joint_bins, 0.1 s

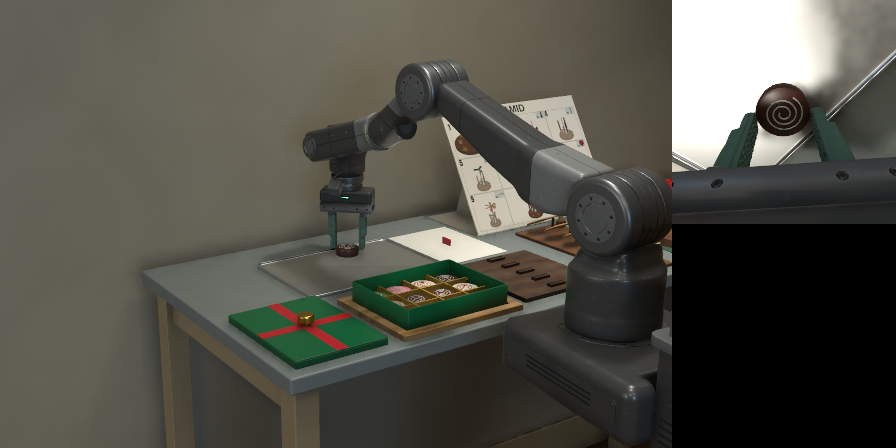R joints -12 79 28 0 73 50, 802 89 28, 0 0 -100, 62 79 0, 49. Torso joints 536. Base. Camera -1036 982 685, 87 -41 -29, -43 -90 -1

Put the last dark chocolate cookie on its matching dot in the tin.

128 123 130 128 131 128 110 128 128 128 128
